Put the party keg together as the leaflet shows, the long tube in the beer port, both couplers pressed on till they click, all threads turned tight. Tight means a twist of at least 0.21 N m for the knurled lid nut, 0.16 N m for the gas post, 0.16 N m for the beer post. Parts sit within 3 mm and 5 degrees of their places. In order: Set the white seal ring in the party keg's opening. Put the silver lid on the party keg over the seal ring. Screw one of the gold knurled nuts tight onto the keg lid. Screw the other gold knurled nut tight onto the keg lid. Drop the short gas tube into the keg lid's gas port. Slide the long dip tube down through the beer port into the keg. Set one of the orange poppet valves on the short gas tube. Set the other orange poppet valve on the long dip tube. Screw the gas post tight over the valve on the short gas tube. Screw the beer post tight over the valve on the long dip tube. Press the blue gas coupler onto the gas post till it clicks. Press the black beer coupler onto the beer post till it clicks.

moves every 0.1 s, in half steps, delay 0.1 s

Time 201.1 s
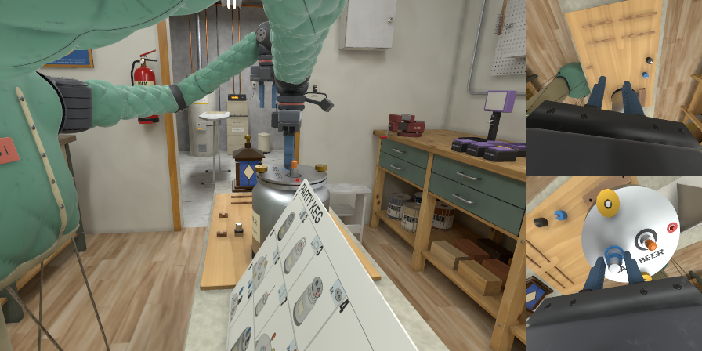C516 R516543427500600500493500400033e498466303 L504513502500600500596500472030e406506565

R499496499500394500500
R497498497500410500500
R497498500500434500466e508526512
R497498497500464500500
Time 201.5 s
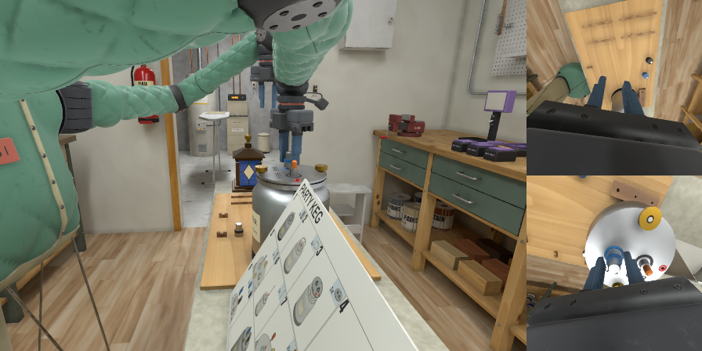C516 R516543427500600500562500421033e500473302 L504513502500600500596500472030e406507565

R496496498500488500500
R497496497
R497496497500504500500
R497496497500528500500
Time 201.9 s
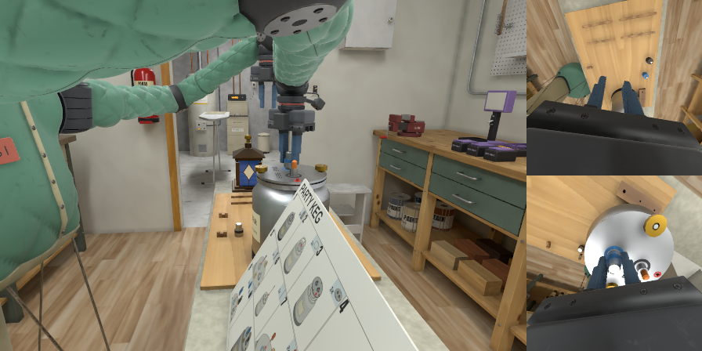C516 R516543427500600500570500428025e500474302 L504513502500600499596500472030e406506565

R497496497500554500500
R497496497500580500500e496482517
R497496497500600500500
R497496497500608500500
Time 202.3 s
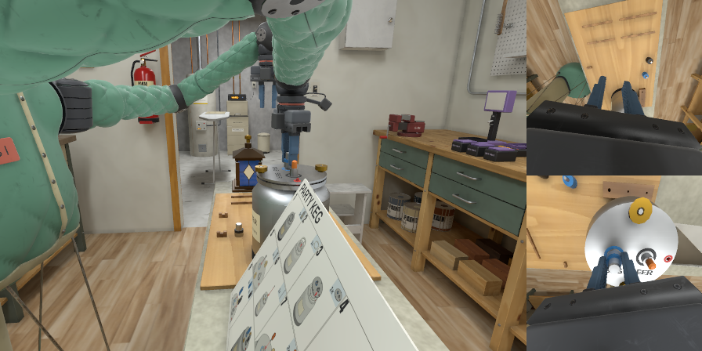C516 R516543427500600500529500404025e499471302 L504513502500600500596500472030e406506565

R497496497500610500500e492472521
R497496497500608500500
R497496497499610499500
R497496497499610499500e490470525
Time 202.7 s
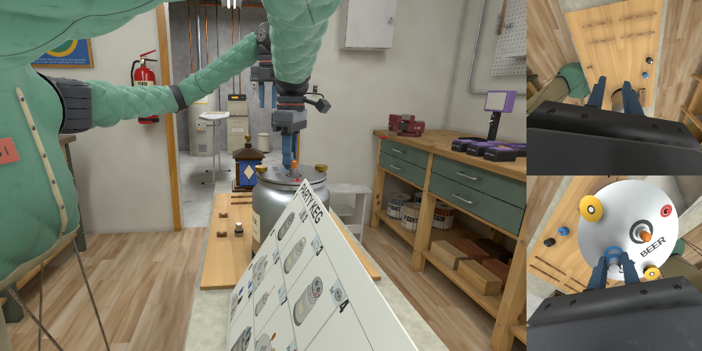C516 R516543427500600500448500415025e497463303 L504513502500600500596500472030e406507565

R497496497500608500500
R497496497500610500500e487466528
R497496497500608500500
R497496497500610500500
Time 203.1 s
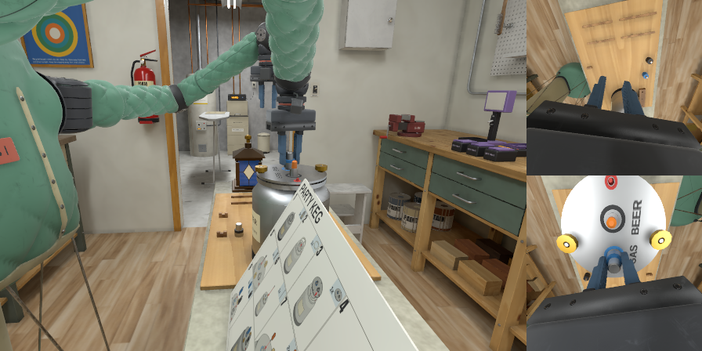C516 R516543427500600500402500482025e494454306 L504513502500600500596500472030e406506565

R497496497500612500500e483462535
R497496497500612500500
R497496497500616500500
R497496497500614500500e475460541
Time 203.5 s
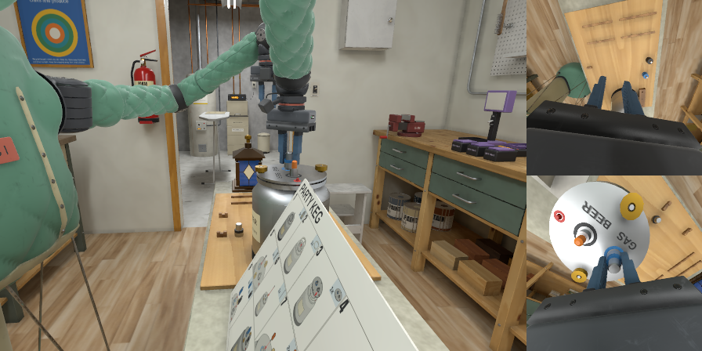C516 R516543427500600500422500563025e489443310 L504513502500600499596500472030e406506565

R497496497499614501500
R497496497499612501500
R497496497500614500500e468456554
R497496497500618500500
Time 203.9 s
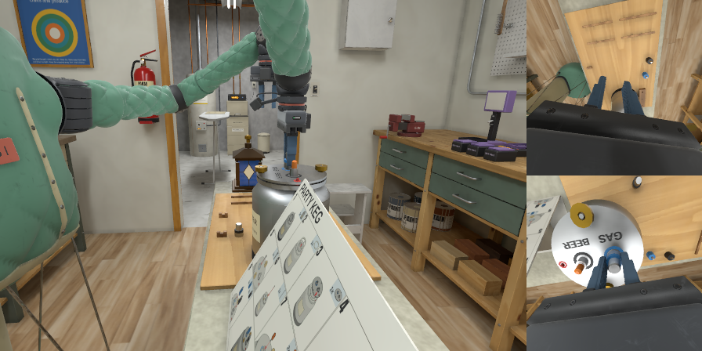C516 R516543427499600500498500600025e482432317 L504513502500600500596500472030e406507565

R496496498499616499500
R497496497497614500500
R497496497499612501500
R497496497500612500500
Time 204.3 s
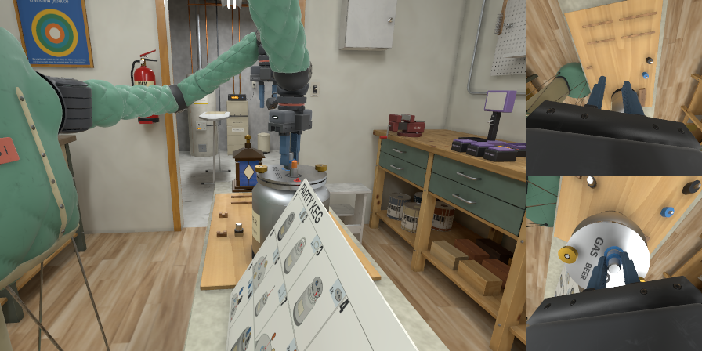C516 R516543427500600501577500564025e471420328 L504513502500600499596500472030e406506565

R497496497497612500500
R497496497497602500500
R497496497500580500500
R497496497500554500500
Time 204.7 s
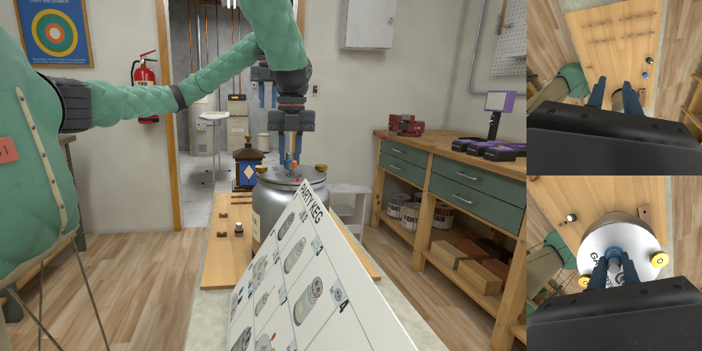C516 R516543427500600500599500489025e460411342 L504513502500600499596500472030e406506565

R497496497500522500500
hold
hold
R497496497500500500510
R497496497500500500508
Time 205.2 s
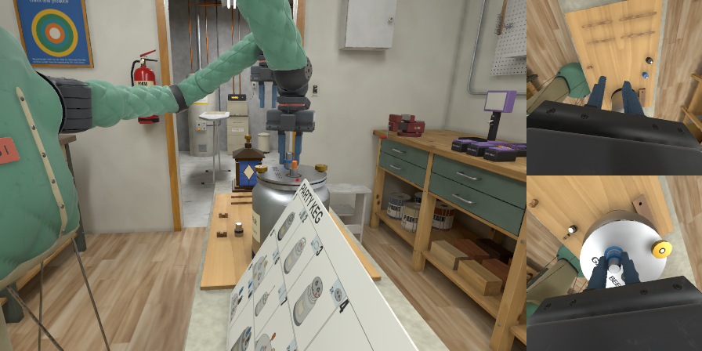C516 R516543427500600500596500473025e456409346 L504513502500600500596500472030e407506565

hold
hold
R499498499500486500500
R499498499500460500500
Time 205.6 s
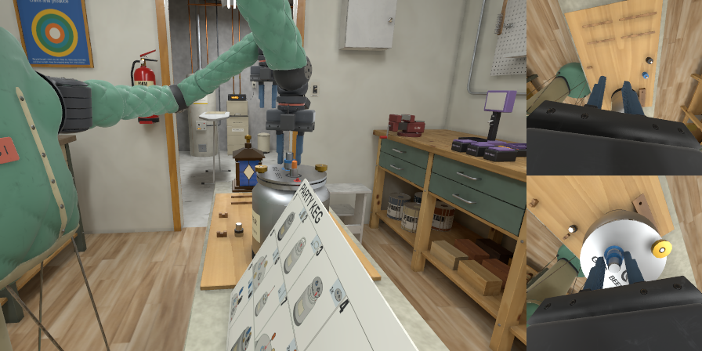C516 R516543427500600500596500473033e456409346 L504513502500600500596500472030e406506565

R499496499500432500500
R497496497500408500500
R497498497500394500500
R497498497500386500500
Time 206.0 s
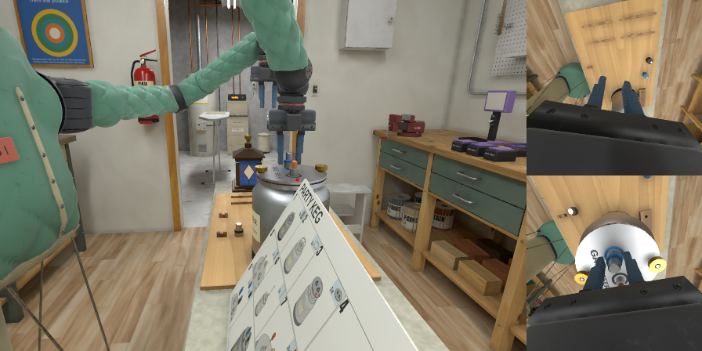C516 R516543427500600500598500520033e463413338 L504513502500600499596500472030e407506565

R499498499501388499500
R499498499501388499500
R496496498500390500500
R496496498500388500500e551566470
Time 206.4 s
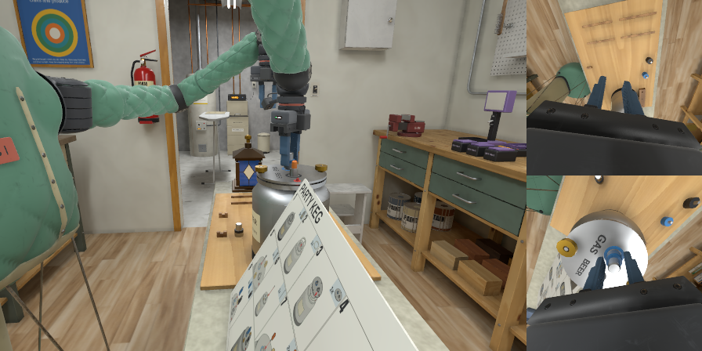C516 R516543427500600500548500588033e475424324 L504513502500600500596500472030e406506565

R499498499500388500500
R499498499500388500500
R497498497500400500500e539562481
R497498497501422501500
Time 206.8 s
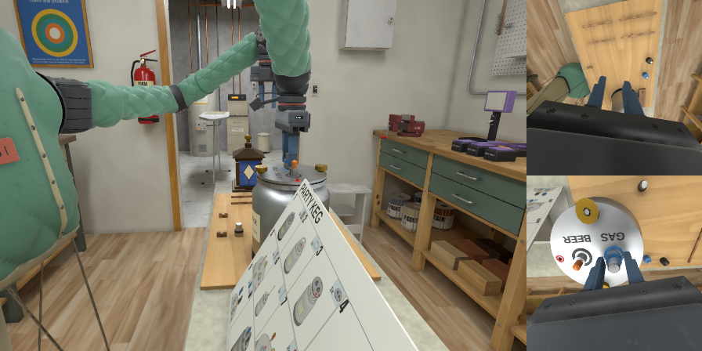C516 R516543427500600499464501593033e484436315 L504513502500600499596500472030e406507565

R496496498501446501466
R497496497500478500500
hold
R499498499
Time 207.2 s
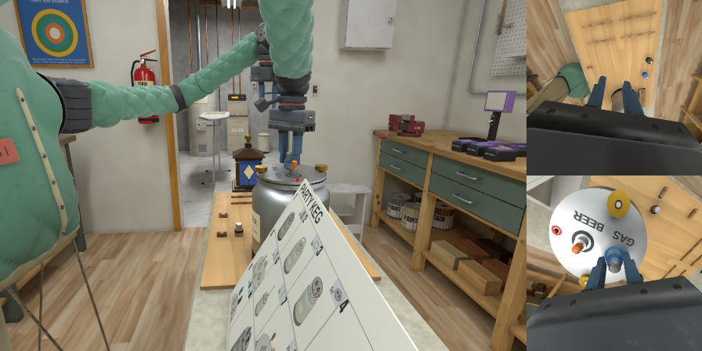C516 R516543427499600500430500571026e488442312 L504513502500600500596500472030e406507565

hold
hold
R499498499500514500500
R497498497501536499500
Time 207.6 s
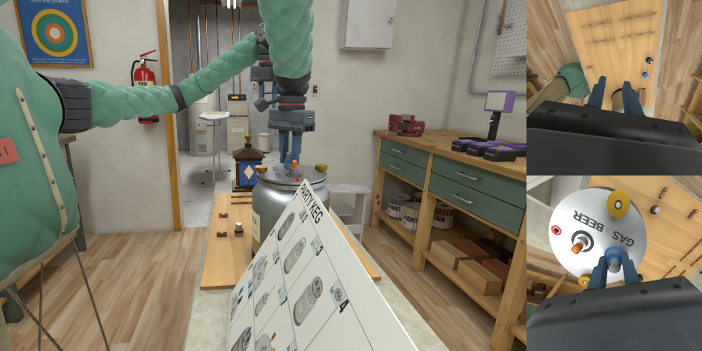C516 R516543427499600500430500571025e488442312 L504513502500600500596500472030e406507565

R497498497500562500500e487478530
R499498499500584500500
R499498499499598499500
R499498499499602499500
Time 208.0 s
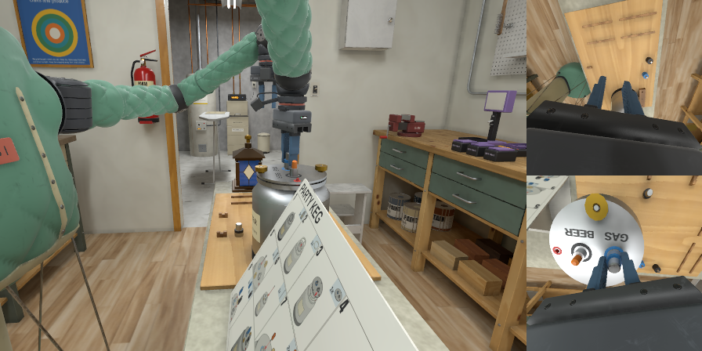C516 R516543427499600500468500595025e484435315 L504513502500600499596500472030e406506565

R497498497500602500500
R497498497500602500500e466460555
R497498497499600499500
R497498497499602499500
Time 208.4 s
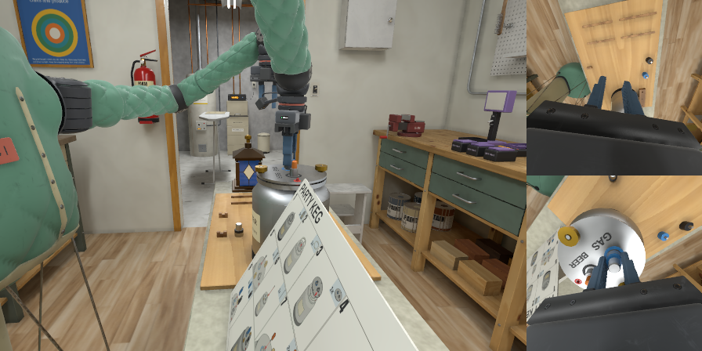C516 R516543427499600501543500590025e476425323 L504513502500600500596500472030e406506565

R497498497500602500500
R497498497499604501500
R497498497499594501500
R497498497500576500500
